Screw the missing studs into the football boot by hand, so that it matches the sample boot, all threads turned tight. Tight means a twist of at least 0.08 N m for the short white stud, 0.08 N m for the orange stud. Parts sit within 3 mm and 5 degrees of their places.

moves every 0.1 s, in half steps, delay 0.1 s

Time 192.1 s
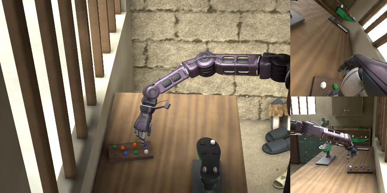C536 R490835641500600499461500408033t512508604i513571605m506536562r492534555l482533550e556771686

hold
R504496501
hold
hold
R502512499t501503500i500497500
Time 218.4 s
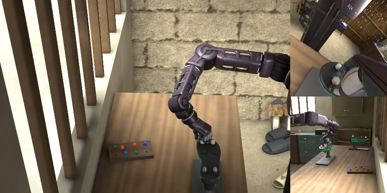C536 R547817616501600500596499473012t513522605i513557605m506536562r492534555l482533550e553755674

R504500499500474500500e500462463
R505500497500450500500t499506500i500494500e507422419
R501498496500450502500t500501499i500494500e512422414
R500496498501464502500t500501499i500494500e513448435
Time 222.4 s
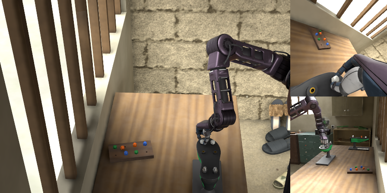C536 R547817616500600500440500580006t513527605i514553606m506538552r491536547l482535543e563727645

R502498500502430500500t500493500i499505500m500499504r500499504l500499503
R502500500500398500500t500495500i499503500m500499505r500499503e487500571
R504498501498384500500t500498500m500498507r500498506l500498505e477518608
R504498501498380500500m500499506r500500503l500500503e477536632
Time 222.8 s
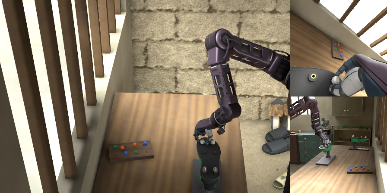C536 R547817616500600500403500523013t513521605i513558606m506537557r491535551l482534546e561727659

R504500499498378500500i499499500r500501503l500500503e484562654
R505500497500378500500m500500503r500500502e495590667
R502500500500384502500e512594649
R500500502500390502500l501500501e522560608
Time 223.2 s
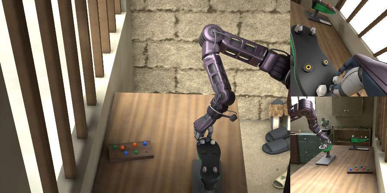C536 R548817616501600500420501440012t513521605i513557606m506536562r491535554l481534549e560742690

R500498500498406500500r500500501
R499498498498426500500r500500501
R499498498498438500500l500499501e506492508
R499500498500442500500r500499501e500512508
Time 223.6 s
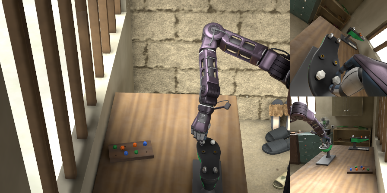C536 R548817616501600500468500405012t513521605i513557606m506536562r492535555l482533550e563743697

R498500500500440502500e496538509
R500500500500434502500e493554511
R504500499500432500500e489560502
R505498497498440500500
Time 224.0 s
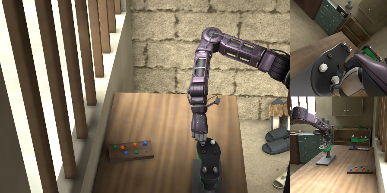C536 R547817616500600500513500401012t513521605i513557606m506536562r492534556l482533550e561752698

R505498497498464500500e493528494
hold
R502500500500498500500
R502498500
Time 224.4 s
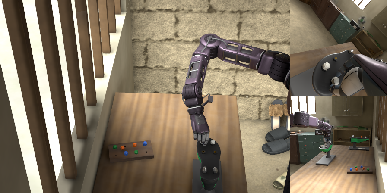C536 R547817616501600499529499404012t513521605i513557606m506536562r492534556l482533550e560756697

hold
R502500499500492500500t500506500i501493500
R502500499502466500500
R500500498502448500500i501492500
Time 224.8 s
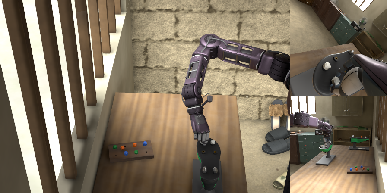C536 R547817616501600499534499406008t513524605i513554606m506536562r492534556l482533550e560756697

R500500498500452500500i501494499
R502500499500466500500t501513496i502486495m500500499r500500499l501500499
R502500500500484500500t502523491i504476489m500500497r500500497l501500498
Rt503530486i505472484
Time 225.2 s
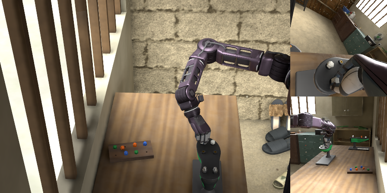C536 R547817615501600500561499421004t513526605i513550606m506536562r492534555l482533550e557758691

Rm500500497l501500498
R502498500500508500500i506471484m500500497r500500498l501500498
R502498500500528500500r500500498e509488521
R504498501501552502500m500500497r500500498l500500498
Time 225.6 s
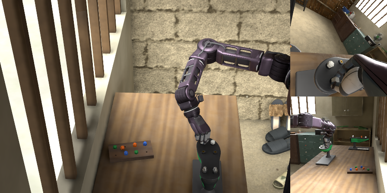C536 R547817616501600500554499416002t513528604i513550605m506536558r492534552l483533547e558757692

R502498500501574502500
R502500500500586500500m500500497r500500498l500500498
R502500500500586500500
R504498501500582500500e514496526
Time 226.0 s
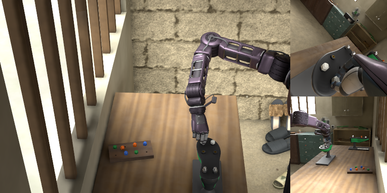C536 R547817616501600501500501400002t513528604i513550606m506536555r492533550l482533545e562754700

R504500501500580500500m500501498r500501498l500501499e508518518
R504500501500584500500
R504498501500592502500
R502498500500600502500
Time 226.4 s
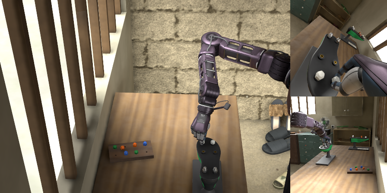C536 R547817616501600500441501419003t512529604i513551606m506537553r492534548l482534544e562757700

R502498500500604502500
R504500499500608500500e465474412
R507500497500608500500e472410374
R504498499502610500500e491372346
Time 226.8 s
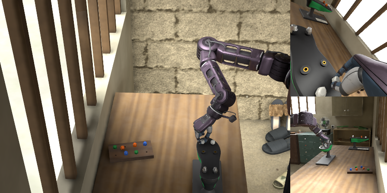C536 R547817615501600498402501482002t511529604i513551606m506537553r492534548l482534544e556749682

R504498501504610501500e512382345
R503496503503594503500e521422377
R503498505502574500500t510527487r500501499l500501499e523452413
R505498505502562500500e520468431
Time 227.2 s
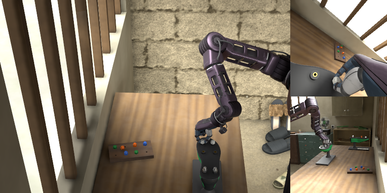C536 R547817615499600499409500542002t506529603i514550606m506537553r492534548l482534544e558734661

R507498504502558500500e521474437
R507498504502558499500t514528487i505472485r499501499e524474442
R507496504500556498500e522482452
R508496502500540500500t516529486e511492472
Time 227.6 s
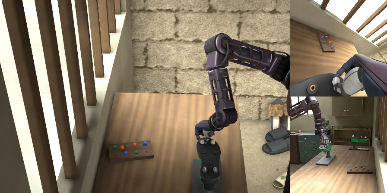C536 R546817615499600500438500578002t505528603i515548605m506537553r491536547l482535543e563726645

hold
hold
Rt519529486
Rt517525489i503477488
R510496502500498498500t508511497i500490496
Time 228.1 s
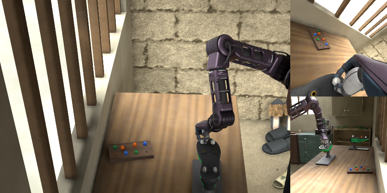C536 R546817615499600500444500583001t504528603i515548605m506537553r491536547l482535543e564726644

R510496502500492498500t500499500i500501500
R510494502500484498500t500497500i500503500
R510490502500480500500t500496500i500504500
R506482501500480500500t504487500i499513499m500499504r500500502l500500502
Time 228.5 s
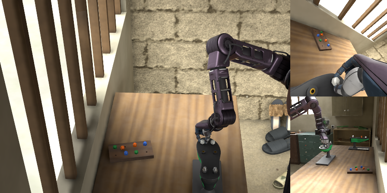C536 R547816616500600500437500578006t504526603i515552606m506537553r491536547l482535543e564726645

R502472499500482500500t506487501i498516499m500499506r500499503l500499503
R486460505500480500500t507490501i498513499m499499507r500499506l500499505
R468452515502474500500t505496501i499505500m499500505r500499505l501499504
R441462531502464500500i499499500m500500504l500500502e490502588
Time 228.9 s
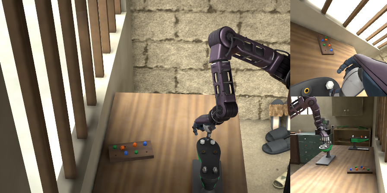C536 R544808617499600500424500565025t511513604i513567605m505536560r491534552l482533547e565720652

R416482544500458500500t502500500l500500501e475534613
R402506551498456500500r500500502l500500501e473554615
R402522549500454500500l501499502e480560602
R407532546501454502500e485568589
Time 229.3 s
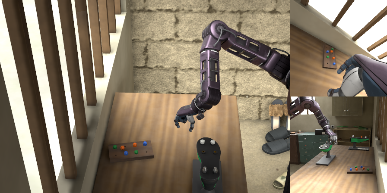C536 R524808627501600499408501538024t512513604i512565605m506536562r491534555l482533549e561730675

R409538546500452502500e490580586
R408544548500454502500e494586577
R408550548500454502500e498584561
R411554547500460502500e499578541
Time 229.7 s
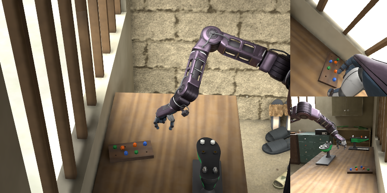C536 R504818637501600500400501505024t512513604i512565605m506536562r491534555l482533550e559746691

R411554545500468502500e495574519
R412556543500482502500e491568496
R414558543e486560474
R431558533
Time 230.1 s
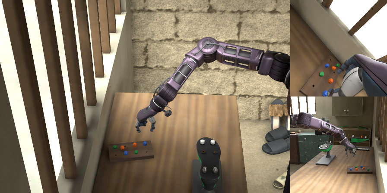C536 R488828646501600500401501490024t512513604i512565605m506536562r491534555l482533550e558757692

R450558521
R473550510
R491538502
R500522498
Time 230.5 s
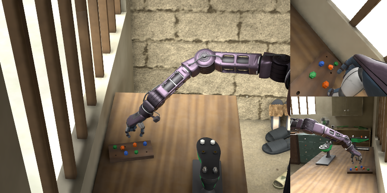C536 R478840651500600500401500490024t512513604i512565605m506536562r491534555l482533550e555768684

hold
hold
hold
hold
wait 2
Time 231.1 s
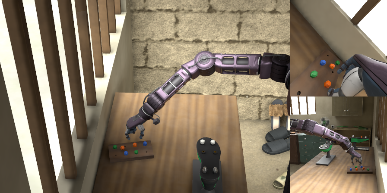C536 R478841651500600500400500490024t512513604i512565605m506536562r491534555l482533550e555769683

hold
R502514500500498500500t500505500i500495500
R502530500500496500500
R500536500500496502500
R500534500t500504500i500496500
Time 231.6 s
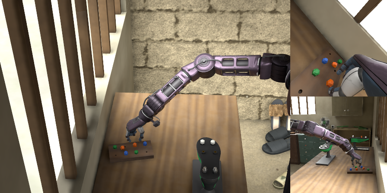C536 R478847651500600500401500488018t512518604i513561605m506536562r491534555l482533550e555772681

R502524500i500496500
R504516499t500504500
R504506499500500500500t500504500i500496500
Rt500504500i500496500
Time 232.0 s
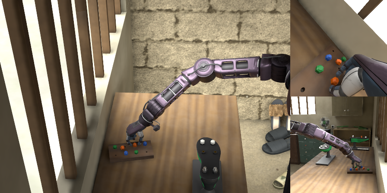C536 R478851651500600500401500488012t513521604i513557605m506536562r491534555l482533550e555775680

Rt500504500i500496500
R502498500t500504500i500496500
Rt500504500i500496500
Rt500504500i501496500
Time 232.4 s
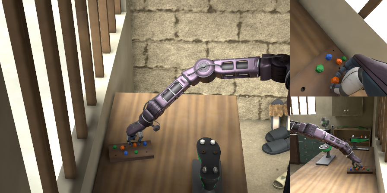C536 R477851651500600499401500488006t513525605i513552605m506536562r491534555l482533550e555775679

R504496499t500500499i500499500
R504490499t500508498i501492498l500500499
R502484499t502516494i503484494m500500498r500500498l500500498
R502478499t503522492i504479491m500500497l501500498
